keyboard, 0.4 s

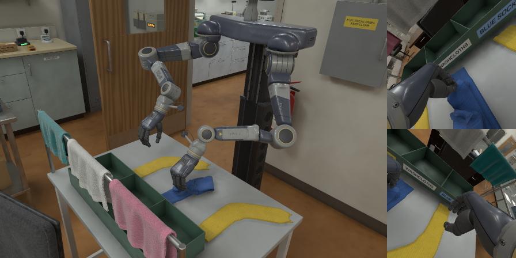R -155 640 1088, 0 100 0, -73 0 -68, 33, tips 15 23 124, 21 70 125, 4 71 125, -13 71 122, -28 73 109. L -30 738 921, 0 100 0, 78 0 63, 0, tips 16 -45 124, 22 -51 126, 3 -48 126, -13 -47 122, -27 -49 109. Base. Camera 794, 2 46 89, 100 -4 0

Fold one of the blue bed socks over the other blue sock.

L> d23 r15 w22
